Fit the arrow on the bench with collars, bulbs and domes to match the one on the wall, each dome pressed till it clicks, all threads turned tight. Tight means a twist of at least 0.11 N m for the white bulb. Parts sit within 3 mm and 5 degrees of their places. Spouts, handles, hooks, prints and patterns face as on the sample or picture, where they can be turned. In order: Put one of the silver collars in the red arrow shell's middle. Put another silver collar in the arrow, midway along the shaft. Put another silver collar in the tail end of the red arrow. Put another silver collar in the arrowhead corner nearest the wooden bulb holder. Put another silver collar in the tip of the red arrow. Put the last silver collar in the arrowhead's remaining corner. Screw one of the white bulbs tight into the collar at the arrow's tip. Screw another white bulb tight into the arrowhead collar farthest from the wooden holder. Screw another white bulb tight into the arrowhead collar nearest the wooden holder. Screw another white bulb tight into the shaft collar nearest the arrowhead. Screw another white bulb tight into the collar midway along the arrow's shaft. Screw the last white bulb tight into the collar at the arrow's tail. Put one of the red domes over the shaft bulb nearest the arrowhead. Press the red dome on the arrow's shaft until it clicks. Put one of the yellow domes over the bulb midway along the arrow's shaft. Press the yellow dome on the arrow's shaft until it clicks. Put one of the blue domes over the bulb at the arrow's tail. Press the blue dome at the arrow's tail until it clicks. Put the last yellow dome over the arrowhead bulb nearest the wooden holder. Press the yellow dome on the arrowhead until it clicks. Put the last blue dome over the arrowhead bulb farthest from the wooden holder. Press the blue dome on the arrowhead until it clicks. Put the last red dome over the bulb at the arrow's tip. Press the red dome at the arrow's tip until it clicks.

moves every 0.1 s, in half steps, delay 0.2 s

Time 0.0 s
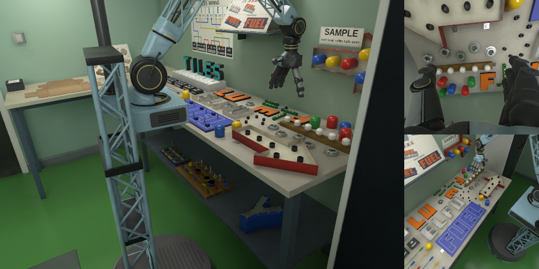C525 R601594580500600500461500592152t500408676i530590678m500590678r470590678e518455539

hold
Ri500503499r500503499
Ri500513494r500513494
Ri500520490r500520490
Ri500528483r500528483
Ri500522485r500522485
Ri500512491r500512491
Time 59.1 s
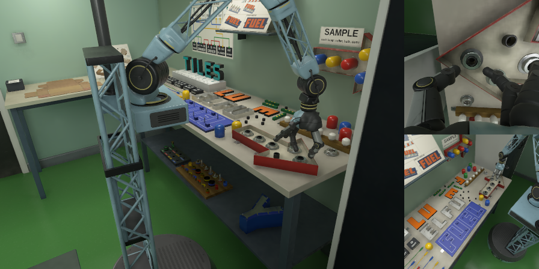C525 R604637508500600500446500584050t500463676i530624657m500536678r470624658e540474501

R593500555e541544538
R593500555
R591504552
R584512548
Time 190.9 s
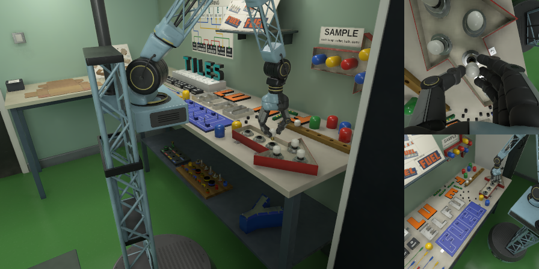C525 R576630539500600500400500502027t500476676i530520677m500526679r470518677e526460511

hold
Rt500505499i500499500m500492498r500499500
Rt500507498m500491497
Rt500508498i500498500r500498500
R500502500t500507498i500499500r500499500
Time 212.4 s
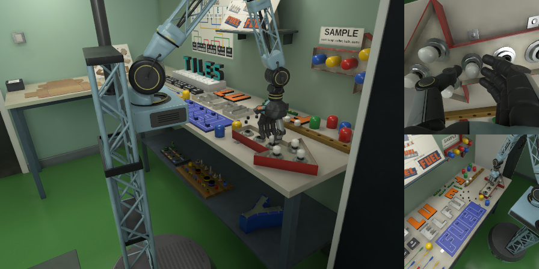C525 R576638538500600500461500592042t500466676i530531678m500531678r470531678e530463528

R500500500502392501500
R499500502502394501500
R500500500500394500500e505508452
R498500499500394500500
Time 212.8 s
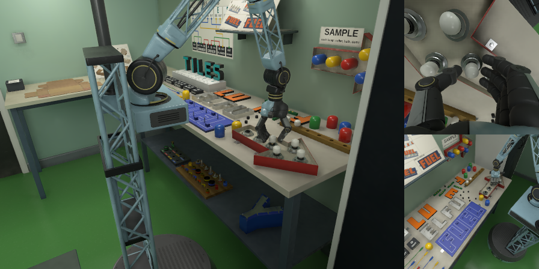C525 R576638539500600500404500527042t500466676i530531678m500531678r470531678e532465514

R498500501500412500500
R500500500502440501500e507512452
R500500500500470500500e506510464
R502500501500490500500
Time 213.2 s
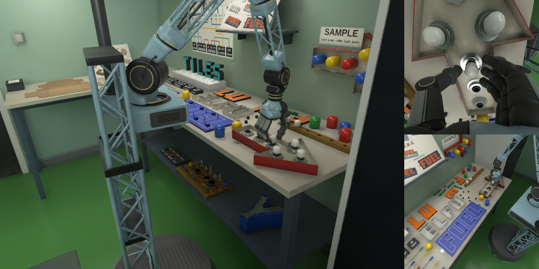C525 R576638538500600500409500459042t500466676i530531678m500531678r470531678e533467504

hold
hold
Rt500501500
Rt500504500i500496500m500496500r500496500
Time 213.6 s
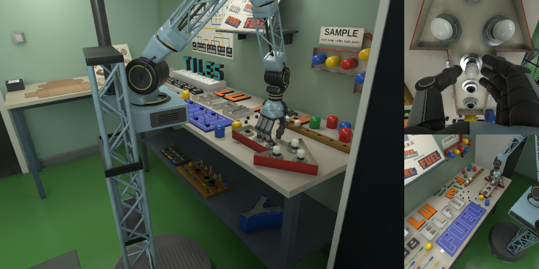C525 R576638539500600500413500451042t500466676i530531678m500531678r470531678e534468502

Rt500508500i500493500m500492500r500493500
Rt500510500i500490500m500489500r500490500
Rt500501500i500499500m500499500r500499500
Rt500506498i500498499m500497499r500498499
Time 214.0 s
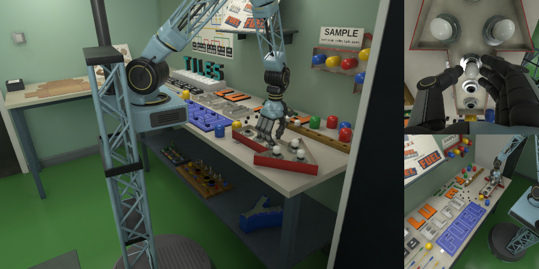C525 R576638538500600500413500451032t500471676i530526678m500526678r470526678e534468502

Rt500514494i500495498m500493497r500495498
Rt500523491i500489497m500488496r500489497
Rt500520492i500491497m500488496r500491497
R496498499500510500500t500520493i500492498m500485496r500492498
R495498496500528500500t500520492m500483495r500495499e497498497
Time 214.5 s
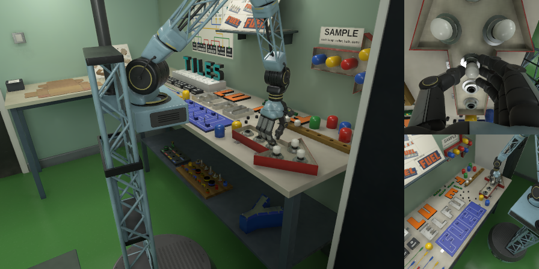C525 R576638539500600500413500451026t500476675i530519676m500525678r470519676e534468502

R495498496500556500500
R495498496500586500500t500520492i500498500m500482495r500498500
R494498498500604500500
R494498498500608500500
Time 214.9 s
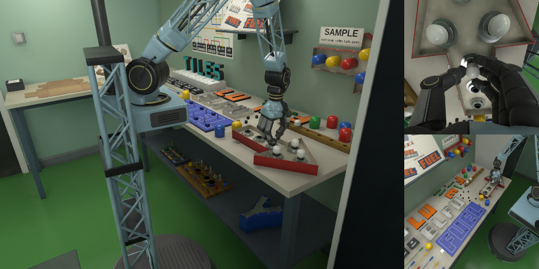C525 R577638539500600500404500470026t500477675i530512674m500526678r470512674e534468502

R494498500500608500500
R496498501498608499500
R496498501498608499500
R495498503500608500500
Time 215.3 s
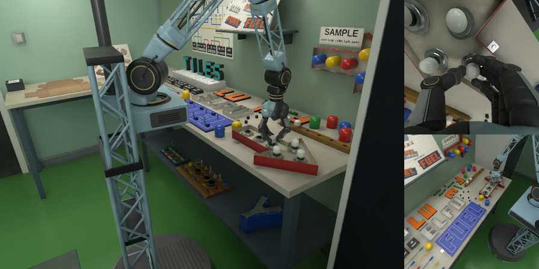C525 R577638538500600501411500545025t500477675i530511674m500526678r470511674e532465512

R495498503500608500500t500521492i500499500m500480494r500499500
R497498503498608499500
R497498503498608499500
R499498504500610500500
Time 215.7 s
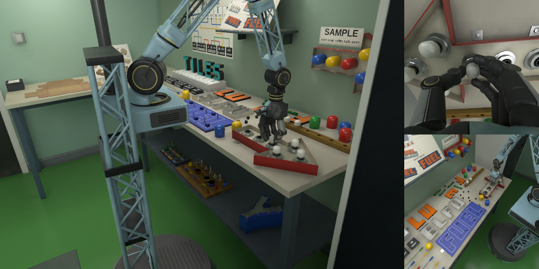C525 R576638538500600501478499598025t500478675i530510674m500526679r470510674e531463525

R501498504500610500500
R501498504498608499500t500519493m500480494
R503498505498608499500t500518493r500501500e489502563
R503498503498608499500t500517493i500501500m500481494
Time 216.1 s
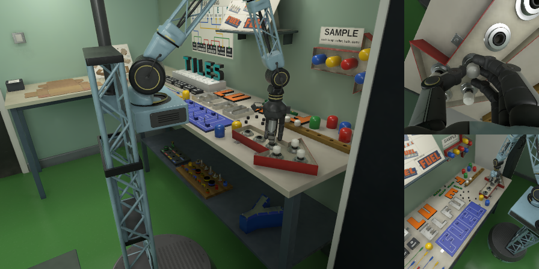C525 R576638538500600501545500589025t500478675i530510674m500527679r470510674e530463532

R504498501500608500500
R504496501500608500500t500516494
R504496499498608499500
R504496499498610499500
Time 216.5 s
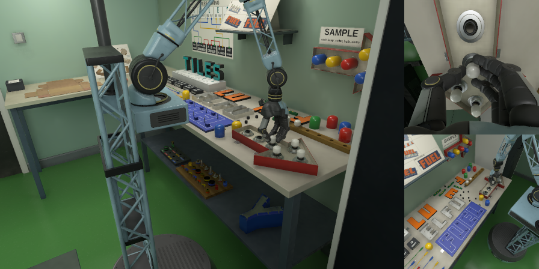C525 R575638538500600501598500522026t500478675i530511674m500527679r470511674e528464545

R506496502499610498500t500517493
R507498504501610498500m500483495
R509496507501610498500r500501500e488518567
R512496508501610498500i500503501m500488497r500501501e486522573
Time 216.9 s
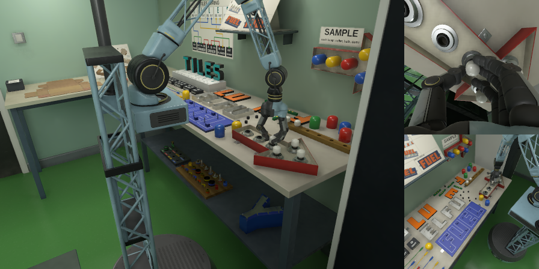C525 R575638537500600500585500447023t500478676i530510674m500524678r470511674e526467556

R514496504499610498500i500505502e488522567
R513498499499608498500t500516494r500501501e490524559
R515498498499606498500t500515494
R514498495499604498500t500514494m500488496r500501500
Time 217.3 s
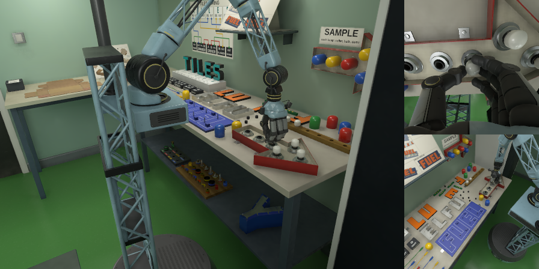C525 R574638539499600500524500403024t500479675i530508673m500525679r470512675e523471570

R512498493499604498500t500512495i500508503r500502500
R513498489499602498500
R510498486499600498500m500488496
R511498484499600498500t500514494i500504501m500488496r500499500e494534546
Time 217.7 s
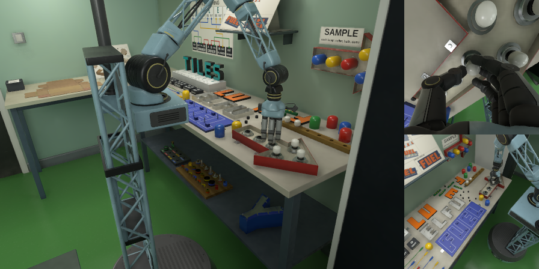C525 R575638540499600500462500408024t500479675i530508673m500525679r470513675e521475578

R509498484499598498500t500518493i500501500m500486496r500498499e494534546
R509500482499590498500t500519492i500499499r500497499e496532538
R505500481498578499500
R501498480498562499500t500517493i500500501
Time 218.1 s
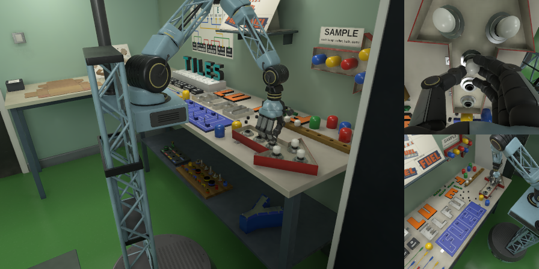C525 R576638541500600501409500460022t500479675i530511674m500524679r470513675e519482590

R499498481498546499500i500501501
R497498481498528499500
Rt500515494i500504502m500486496r500501501
Rt500514495m500487496
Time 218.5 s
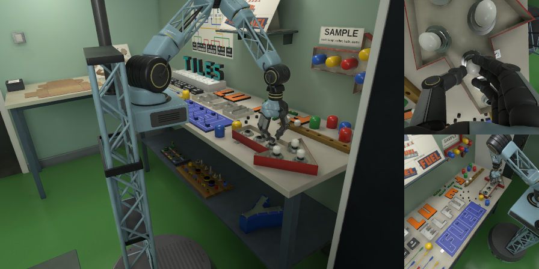C525 R577638541500600501400500493022t500479675i530508674m500525679r470511675e518485593

R495500482t500513495i500505502r500502501
Rt500511496i500504501m500489497r500501500
Rt500505498i500502500m500495499
Rt500500499i500501500m500499500r500499500
Rt500500499m500501500r500500499
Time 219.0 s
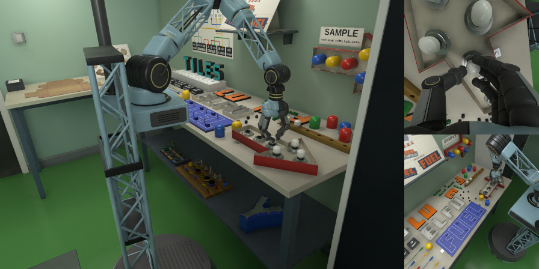C525 R577638540500600501400500497024t500479675i530508674m500526679r470513675e518485593

Rt500501500r500501500
Rt500502500i500501500m500501500r500502500
Rt500501499i500503500m500502499r500503500
Rt500497499i500509501m500505499r500509501
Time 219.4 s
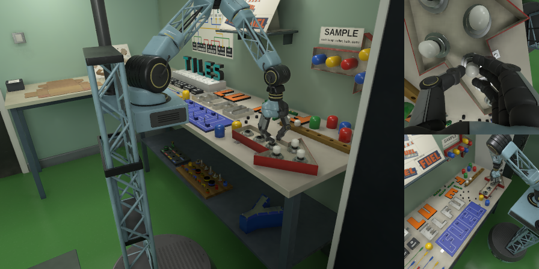C525 R576638539500600500400500499029t500475675i530510674m500527680r470512675e518485593

R498500499t500491499i500517503m500507499r500514502
Rt500489500i500517503r500514502
Rt500492501i500513503m500502500r500510502
R501498498t500498501m500499500r500506502
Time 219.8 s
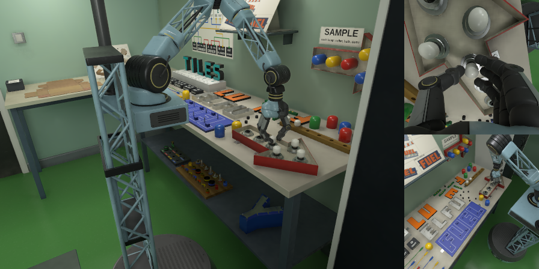C525 R576638538500600500400500499039t500470675i530521676m500532678r470523676e518485593

Ri500504501r500503501
hold
Rr500501500
R500494500
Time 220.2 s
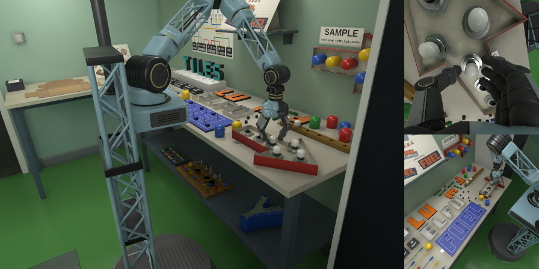C525 R576638538500600500400500499043t500466676i530531678m500532678r470531678e518485593

R500484500
R504468507500488500500
R512458516500474500500
R522464527500452500500
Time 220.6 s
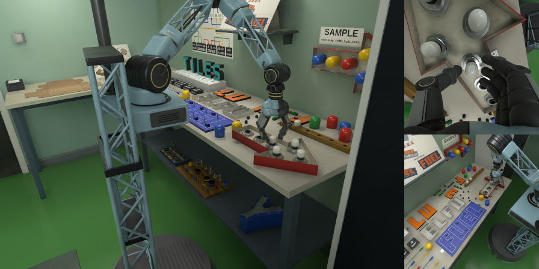C525 R576634539500600500400500496043t500466676i530531678m500532678r470531678e516483593

R531476538500432500500e490482491
R539490546500418500500e498490491
R542498551500412500500
R542500551500410500500
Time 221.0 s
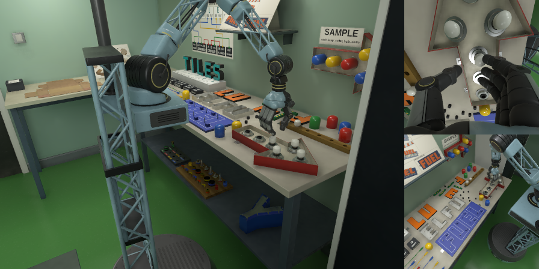C525 R581629545500600500408500460043t500466676i530531678m500532678r470531678e513479591

R544498551500408500500
R544500551500408500500
R542500551502410501500
R542500551502410501500e519502482
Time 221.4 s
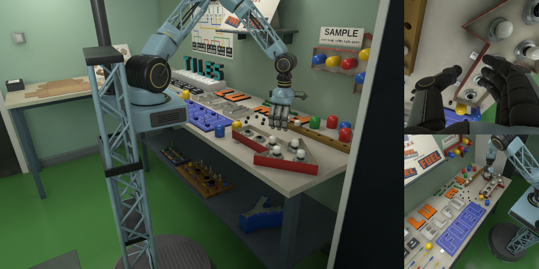C525 R591629556500600499454500411043t500466676i530531678m500532678r470531678e515478588

R542498551500410500500
R541500553500410500500
R542500551502410501500
R543500549502408501500
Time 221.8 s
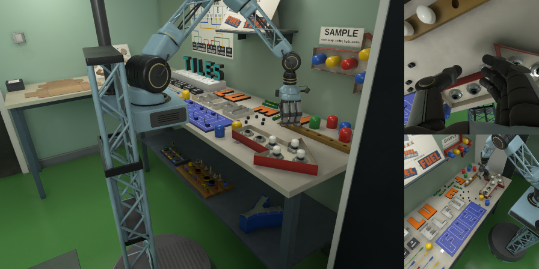C525 R600629568500600499527499404043t500466676i530531678m500532678r470531678e520478584

R542500551502408499500
R541500553502410499500
R542500551500410500500e527516485
R543500549500410500500e527518487
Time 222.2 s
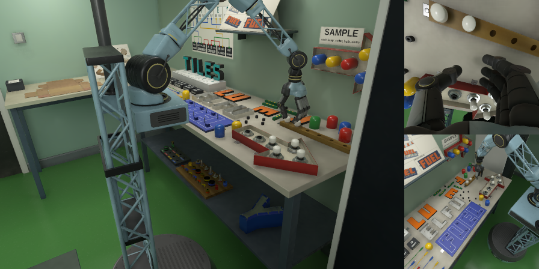C525 R608629578500600500576500435043t500466676i530531678m500532678r470531678e524479580

R542502551502410501500e529520483
R539506548502414501500
R536514543500422500500
R526518534501442498500
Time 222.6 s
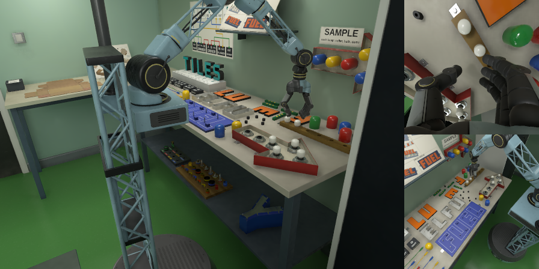C525 R617629589499600500600500496043t500466676i530531678m500532678r470531678e531483577

R517518521502462499500
R508514508502482501500
R504508501
R499506502
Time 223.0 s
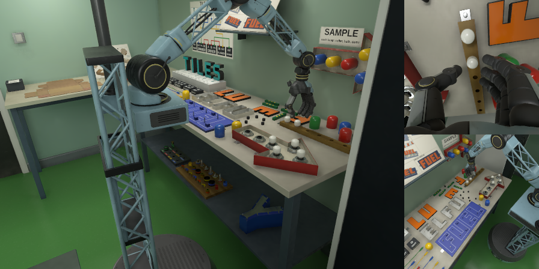C525 R622632595500600500594500534043t500466676i530531678m500532678r470531678e536488575

R498504501501500498500
hold
hold
R500500500
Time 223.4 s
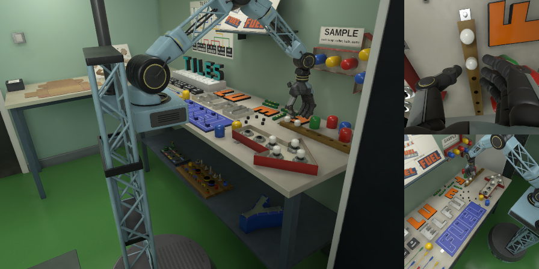C525 R622634595500600500594500535043t500466676i530531678m500532678r470531678e537490575

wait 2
R500516500
R499532502
R499538502
R500532500
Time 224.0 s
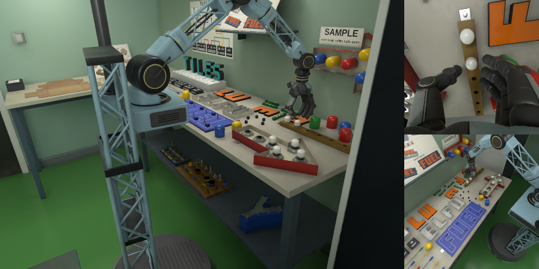C525 R622635595500600500594500535043t500466676i530531678m500532678r470531678e537490575

R499522498
R499518498
R500510500
hold
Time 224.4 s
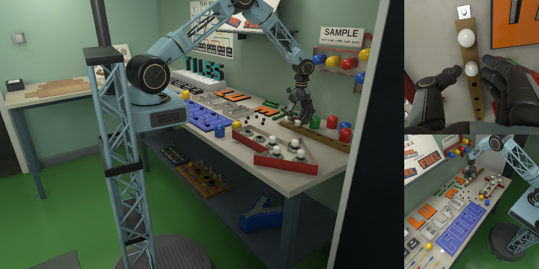C525 R622642595500600500594500535043t500466676i530531678m500532678r470531678e540494576

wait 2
Rt500502500i500498500m500498500r500498500
Rt500505500i500495500m500494500r500495500
Rt500505500i500495500r500495500
Rt500505500i500495500m500494500r500495500
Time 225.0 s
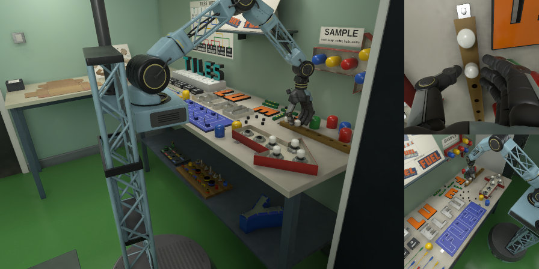C525 R622643595500600500594500535041t500467676i530531678m500531678r470530678e540495576

Rt500505500i500495500m500494500r500495500
Rt500502500i500499500m500499500r500499500
Rt500504499i500498499m500498499r500498499
Rt500508497i500497499m500495498r500496499
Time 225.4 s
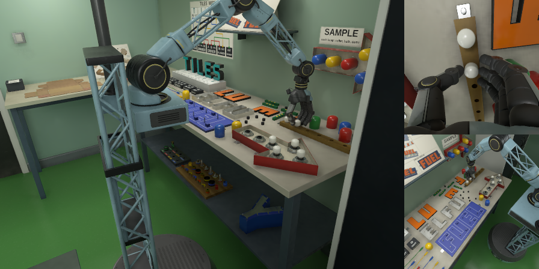C525 R622643595500600500594500535029t500472676i530524678m500525679r470524678e540495576

Rt500512495i500494498m500492497r500494498
hold
R500498500t500510497i500496499m500491497r500496499
R500488500t500508498m500489497
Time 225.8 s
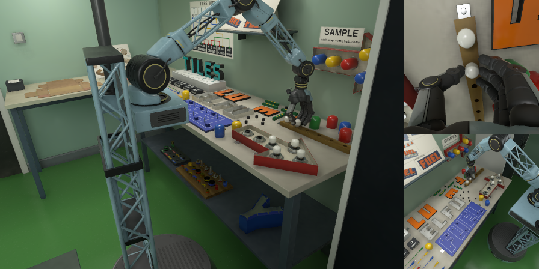C525 R622643595500600500594500535027t500476674i530521677m500526678r470520677e540495576

R499474498500498500500m500488497
R491452493500488500500i500499500
R483436487500474500500m500487497
R467436478500450500500
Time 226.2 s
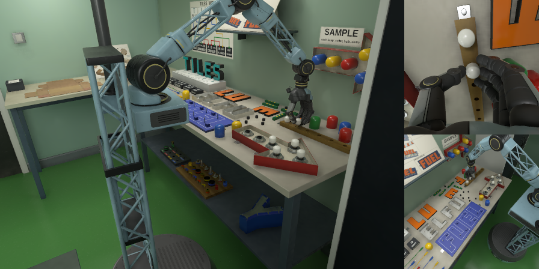C525 R622640595500600500594500535026t500477674i530518676m500527678r470517676e539493575

R449454467499428502500
R440476461499412502500
R437490458499406502500
R435498457499404502500e489458443
